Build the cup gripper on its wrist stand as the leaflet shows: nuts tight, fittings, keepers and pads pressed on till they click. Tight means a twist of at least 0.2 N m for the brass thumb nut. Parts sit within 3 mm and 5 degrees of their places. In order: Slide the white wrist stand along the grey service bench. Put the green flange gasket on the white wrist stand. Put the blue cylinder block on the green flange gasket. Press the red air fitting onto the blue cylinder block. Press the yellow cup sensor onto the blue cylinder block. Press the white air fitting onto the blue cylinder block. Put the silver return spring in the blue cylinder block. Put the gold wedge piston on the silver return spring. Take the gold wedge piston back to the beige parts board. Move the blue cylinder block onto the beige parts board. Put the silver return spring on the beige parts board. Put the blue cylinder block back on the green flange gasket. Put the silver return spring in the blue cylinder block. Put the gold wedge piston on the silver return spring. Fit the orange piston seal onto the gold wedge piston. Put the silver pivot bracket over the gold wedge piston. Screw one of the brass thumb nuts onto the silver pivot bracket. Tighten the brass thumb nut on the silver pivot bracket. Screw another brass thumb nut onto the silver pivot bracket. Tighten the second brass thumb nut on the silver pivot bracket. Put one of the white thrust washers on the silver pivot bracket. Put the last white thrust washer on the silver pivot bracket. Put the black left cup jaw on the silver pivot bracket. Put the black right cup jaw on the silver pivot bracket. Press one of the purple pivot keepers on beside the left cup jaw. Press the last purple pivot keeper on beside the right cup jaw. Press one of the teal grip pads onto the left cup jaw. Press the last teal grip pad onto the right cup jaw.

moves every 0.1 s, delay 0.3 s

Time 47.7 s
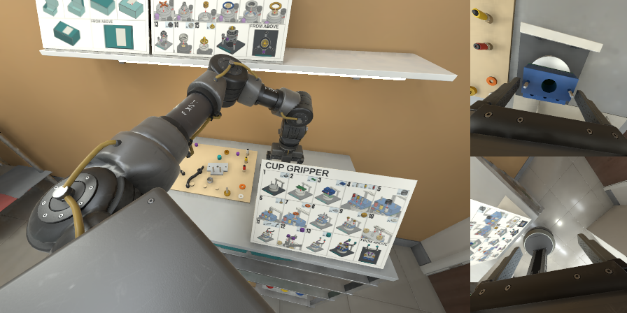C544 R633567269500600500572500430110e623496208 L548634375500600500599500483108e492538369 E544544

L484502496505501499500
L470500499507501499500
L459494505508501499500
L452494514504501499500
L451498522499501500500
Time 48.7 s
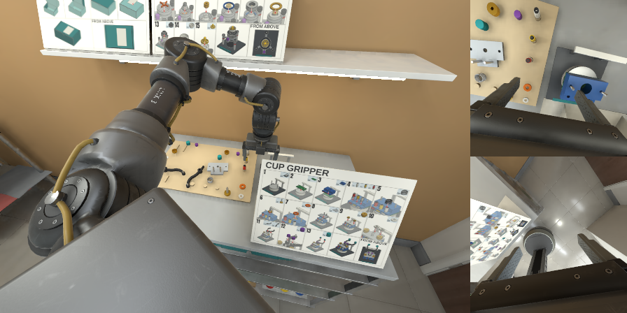C544 R633567269500600500572500430110e623496209 L523628382503600509598499481108e466534375 E544544

L486510511496501501460e494507501
L491508507497500501460
L495512503498500501473
L499512501
L500509500
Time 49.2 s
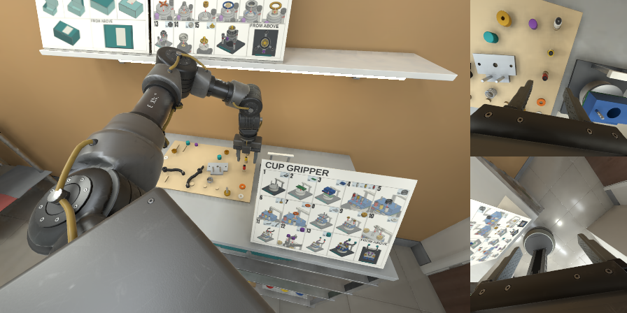C544 R633567269500600500572500430110e623496208 L511638391501600501598500480046e459540376 E544544

L501505500
L500502500
hold
hold
hold
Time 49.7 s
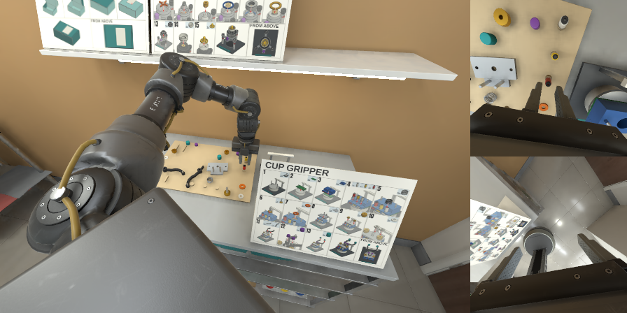C544 R633567269500600500572500430110e623496208 L511643391500600499598500480026e460543376 E544544

L500506500
L499513500
L499516500
L499515500
L500512500
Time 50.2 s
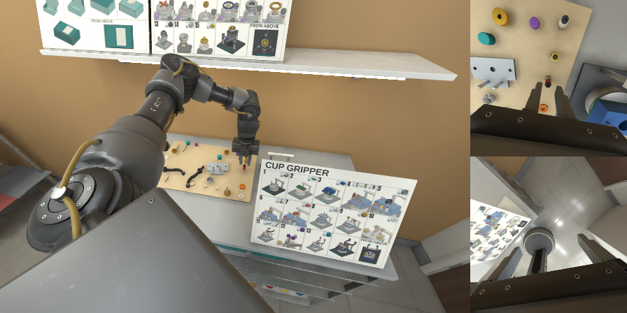C544 R633567269500600500572500430110e623496209 L511644391500600500598500480026e460543377 E544544

L500507500
L500503499
hold
L500500500
hold
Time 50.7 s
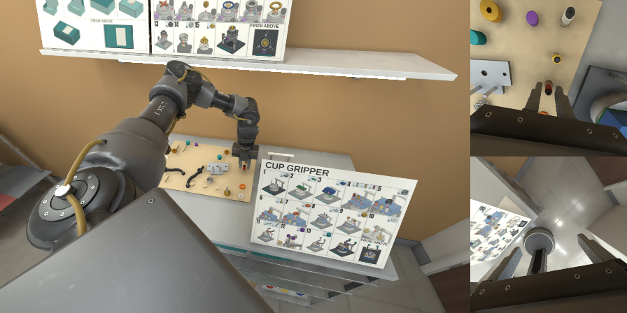C544 R633567269500600500572500430110e623496208 L510650391500600500598500480026e461548377 E544544

L500500500500500500474
hold
hold
hold
hold
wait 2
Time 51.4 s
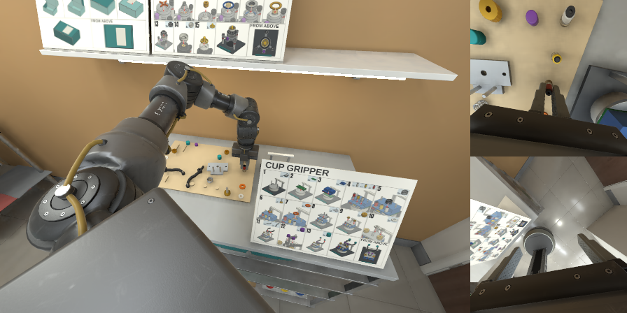C544 R633567269500600500572500430110e623496209 L510650391500600500598500480012e461548377 E544544

hold
L500490500
L502481498
L509477493
L517477486500499500500
L527477478
L533476473500499500500e524485496
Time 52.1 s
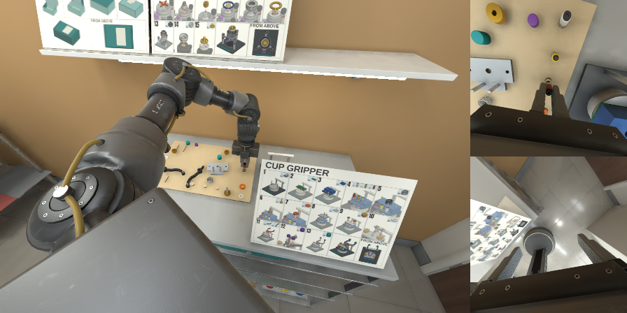C544 R633567269500600500572500430110e623496208 L512645390500600500598500480012e461544377 E544544

L533473473e527481494
L528471477500499500500
L523477482
L519486484
L521498483500499500500
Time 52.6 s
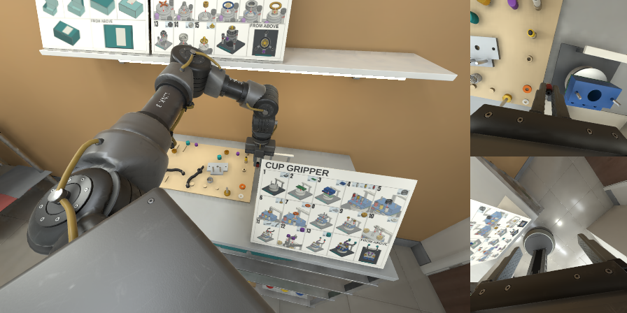C544 R633567269500600500572500430110e623496208 L525633379500600500598500481012e469538375 E544544

L525505481
L522512483
L515514488
L507512494
L501509498
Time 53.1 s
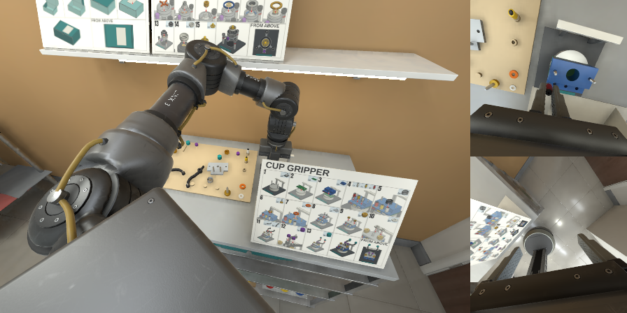C544 R633567269500600500572500430110e623496208 L537630370500600500598500483012e480535372 E544544

hold
L499502501
hold
hold
hold
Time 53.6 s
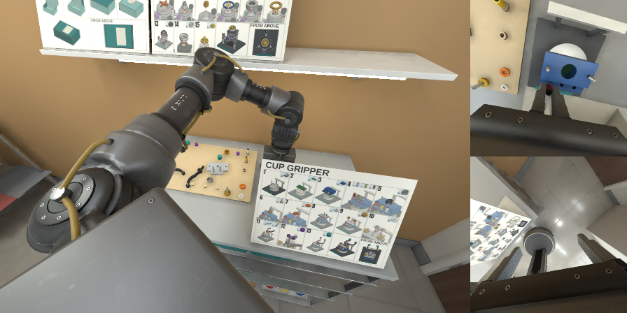C544 R633567269500600500572500430110e623496208 L539634368500600500598500483012e484539371 E544544

hold
hold
L499501500
L500503499
L500505499
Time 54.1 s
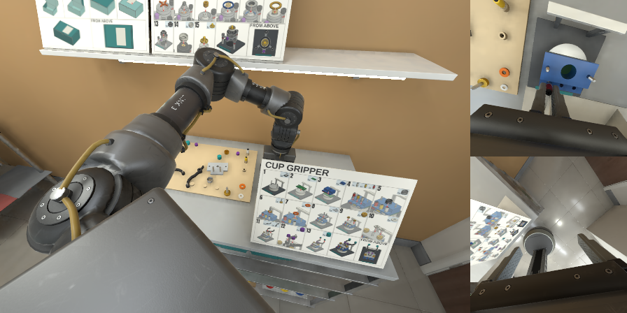C544 R633567269500600500572500430110e623496209 L539634368500600500598500483012e484539372 E544544

L500505500
L500505500
L500505500
L500505500
L500504500
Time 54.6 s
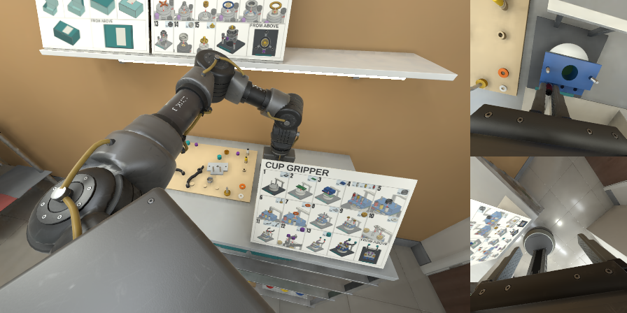C544 R633567269500600500572500430110e623496209 L539637368500600500598500483012e484540372 E544544

L500504500
L500504500
L500504500
hold
L500503500
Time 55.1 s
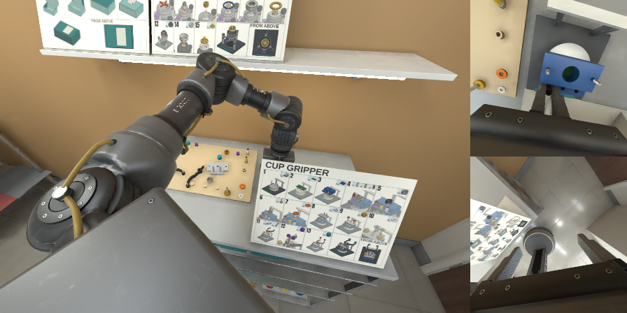C544 R633567269500600500572500430110e623496209 L539638368500600500598500483012e485542372 E544544

L500502500
L500500500
L500499500
L500498500
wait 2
L500498500500500500515
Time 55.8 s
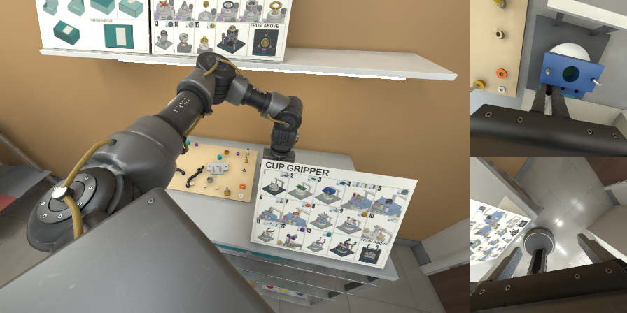C544 R633567269500600500572500430110e623496208 L539638368500600500598500483012e484541372 E544544

L500498500500500500511
hold
hold
hold
hold
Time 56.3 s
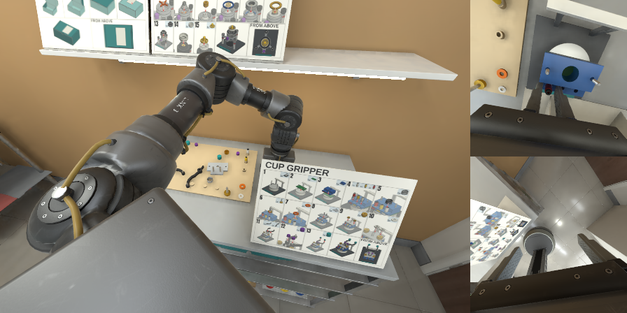C544 R633567269500600500572500430110e623496209 L539638368500600500598500482023e485541372 E544544

L500491500
L498482500
L494479501
L486483504e486486502
L476493510
L468504516500501500500
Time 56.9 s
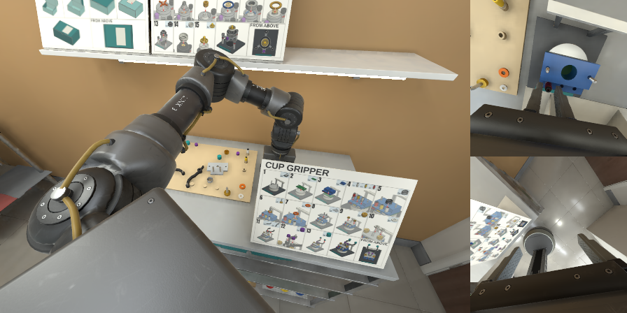C544 R633567269500600500572500430110e623496208 L539633368500600500598500483023e482538372 E544544

L466515525
L470522532
L475523539500501500500
L479520543
L481516546e493509502
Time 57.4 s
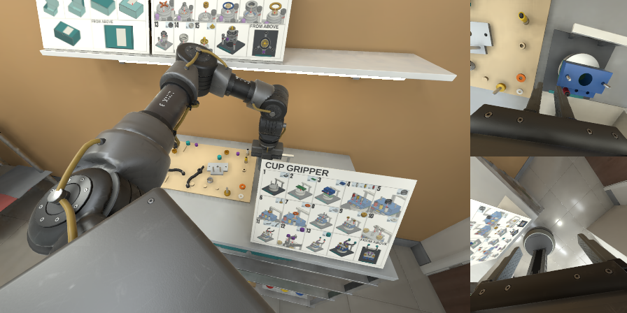C544 R633567269500600500572500430110e623496209 L527633375500600500598500482023e472538375 E544544

L483513545501501500503e498510501
L487507538
L491503529
L495498519500500500500
L498498511
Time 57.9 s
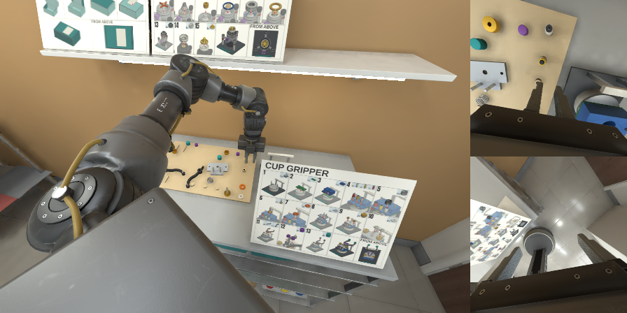C544 R633567269500600500572500430110e623496208 L516643398500600500598500480026e466545376 E544544

hold
hold
hold
L499506500
L499513500
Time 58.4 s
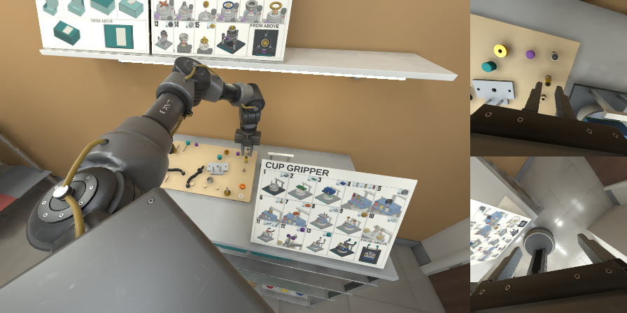C544 R633567269500600500572500430110e623496209 L514643406500600500598500480026e467545376 E544544

L499516500
L499516499
L500512500
L500507499
L500503500
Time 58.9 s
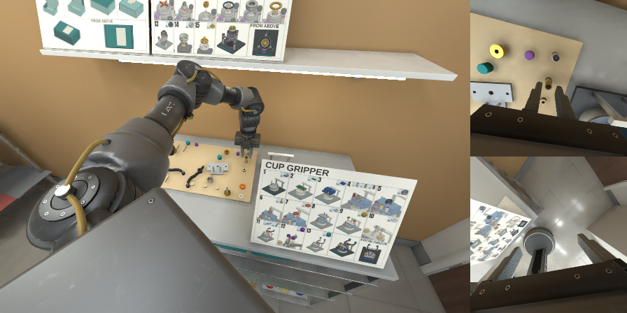C544 R633567269500600500572500430110e623496209 L513647406500600500598500480026e468548376 E544544

hold
hold
hold
L500499499500500500474
hold
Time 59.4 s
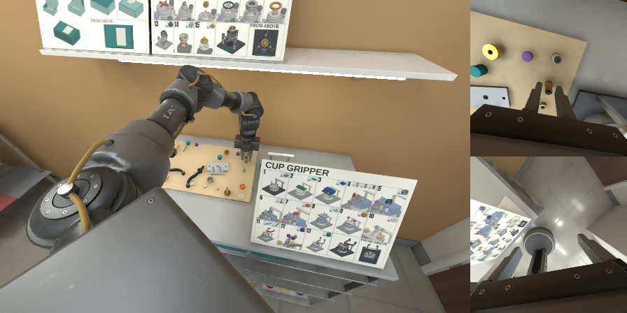C544 R633567269500600500572500430110e623496209 L513651406500600500598500480026e469550376 E544544

hold
L500500500
hold
hold
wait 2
L500491500
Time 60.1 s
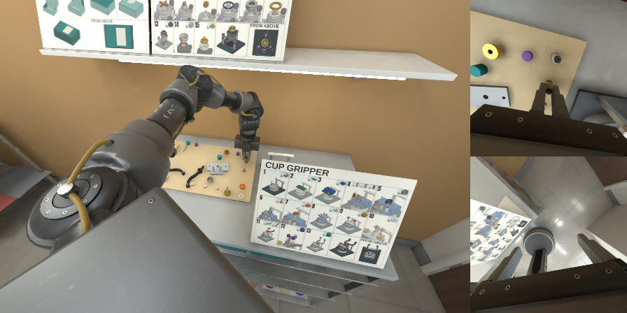C544 R633567269500600500572500430110e623496209 L513650406500600500598500480012e469550376 E544544

L500484500
L501484497
L502491493
L505495486
L508497478
L513493466500499500500
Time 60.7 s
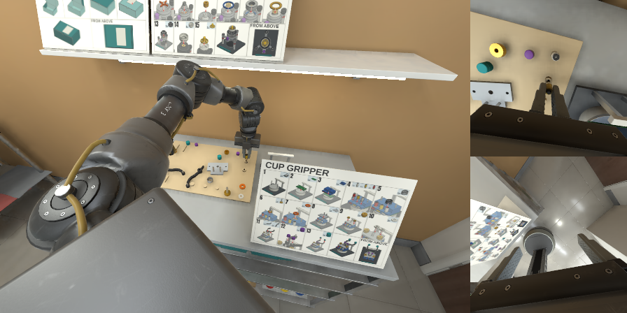C544 R633567269500600500572500430110e623496209 L514645405500600500598500480012e467547376 E544544

L518486457
L523481453500499500500e508486498
L525478454
L523471462
L522465470499499500500
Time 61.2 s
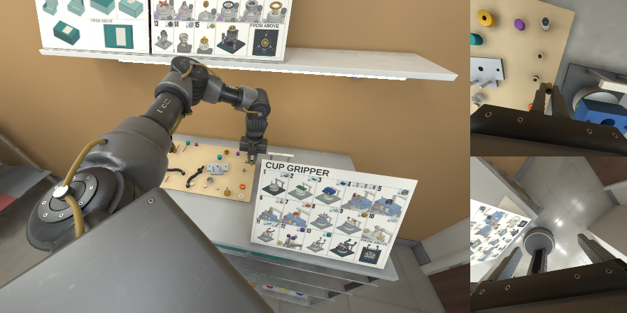C544 R633567269500600500572500430110e623496208 L521640387500600501598500481012e468543376 E544544

L522469476
L525479479
L532494481
L537507484500499500500
L533518490
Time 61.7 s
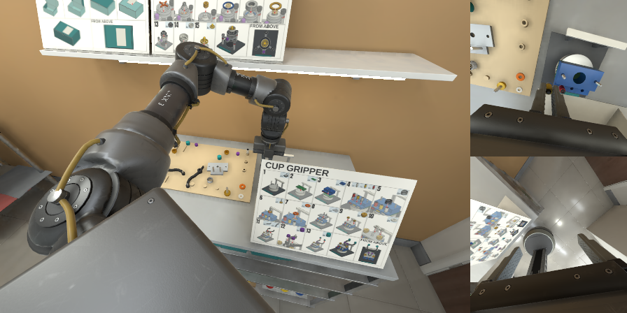C544 R633567269500600500572500430110e623496209 L533626372500600500598500482012e476535373 E544544

L524522496e525511493
L511518499e514509496
L503512500
hold
hold
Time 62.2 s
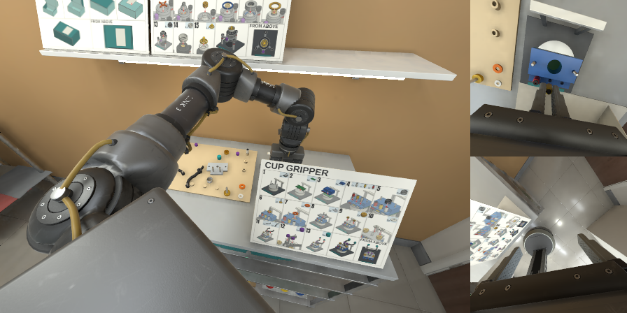C544 R633567269500600500572500430110e622496208 L546633367500600500599500483012e490539369 E544544

hold
hold
hold
hold
L499500500
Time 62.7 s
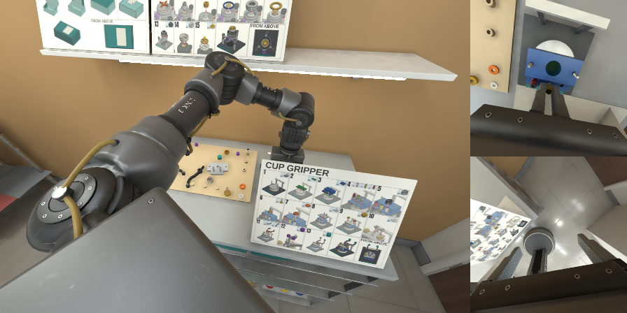C544 R633567269500600500572500430110e623496209 L546635367500600500599500483012e490541369 E544544

L499501500
L500503499
L500504499
L500505500
L500505500
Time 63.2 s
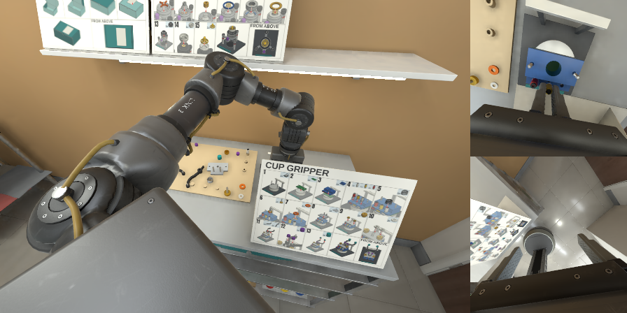C544 R633567269500600500572500430110e623496209 L546635367500600500599500483012e490541369 E544544

L500505500
L500504500
L500504500
L500504500
L500504500
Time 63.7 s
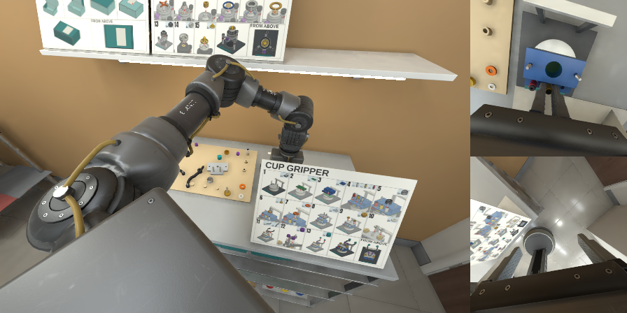C544 R633567269500600500572500430110e623496208 L546637367500600500599500483012e491542369 E544544

L500504500
L500504500
hold
L500503500
L500502500
L500500500
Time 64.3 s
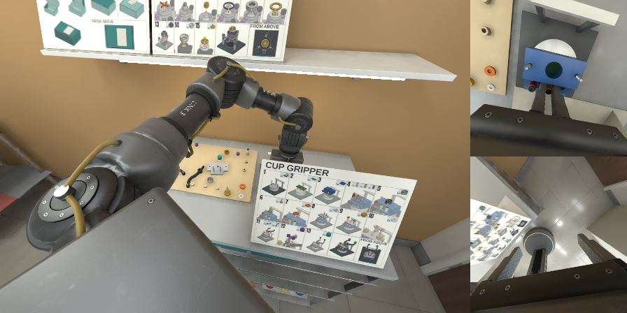C544 R633567269500600500572500430110e623496209 L547638367500600501599500483012e491543370 E544544

L500499500
hold
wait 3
L500499500500500500514
L500499500500500500509
hold
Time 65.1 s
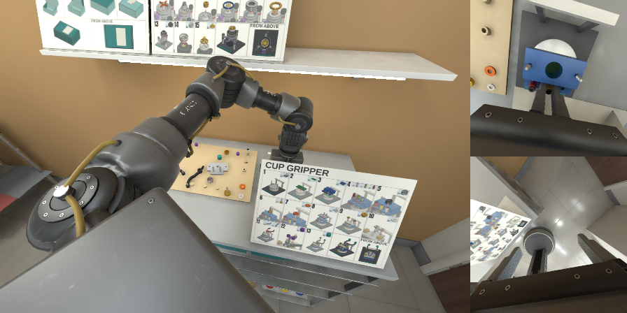C544 R633567269500600500572500430110e623496208 L546638367500600500599500483012e491543369 E544544

hold
hold
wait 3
L499489500
L498479501501500500500
L493475506503497499500
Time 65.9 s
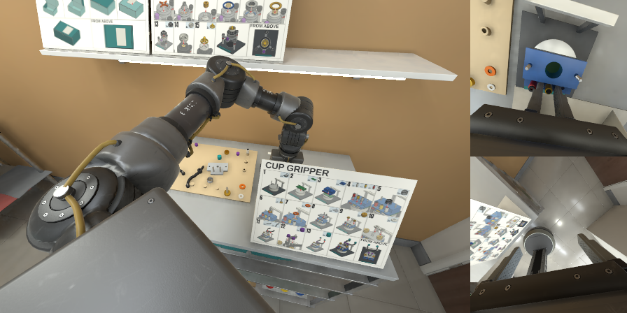C544 R633567269500600500572500430110e623496209 L546638367500600500599500483021e491543369 E544544

L485479512505493498500
L474484524508488497500
L466492533509484497500
L467503536505484498500e469500508
L472514534501485499500
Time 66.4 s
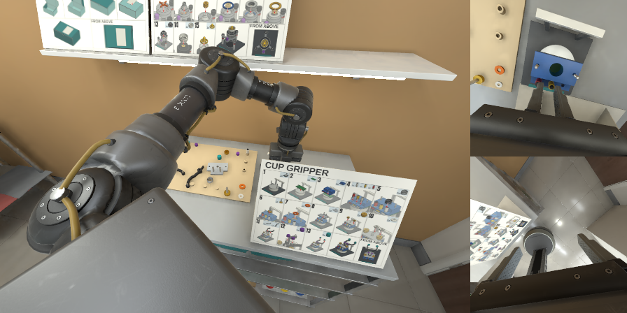C544 R633567269500600500572500430110e623496209 L542629371502600505599498489021e483537372 E544544

L477524536498485499500
L479531539497484499504
L480531544497483499500
L481527546498483499500
L483520542498485499500
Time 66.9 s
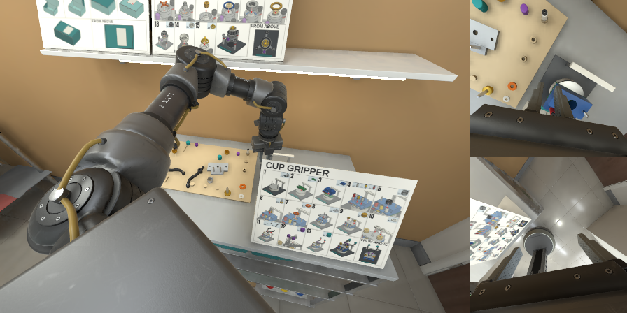C544 R633567269500600500572500430110e623496209 L528634389503599510598496517021e471542375 E544544

L487514534499487499500
L491504526499490499500
L493496521499492500500
L493493521497492501500
L493494522496492501500
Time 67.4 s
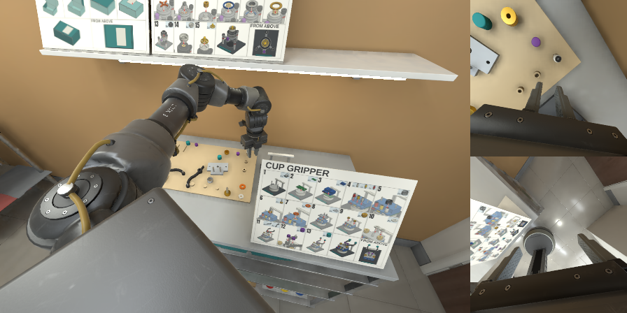C544 R633567269500600500572500430110e623496208 L520645409502600507590496543025e471551376 E544544

L495496518496493501500
L498498512497496500500
L499499505499498500500
hold
hold
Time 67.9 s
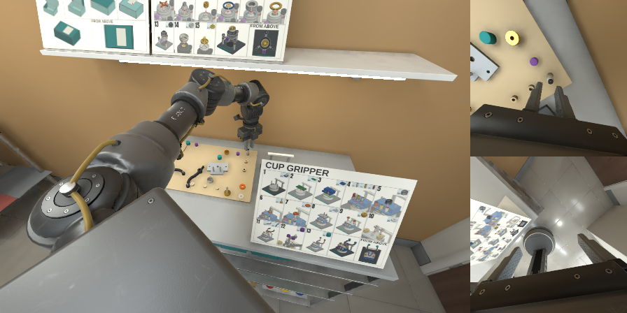C544 R633567269500600500572500430110e623496208 L517643419500600501584500554025e480553374 E544544

hold
hold
L500507500
L500513500
L499517500
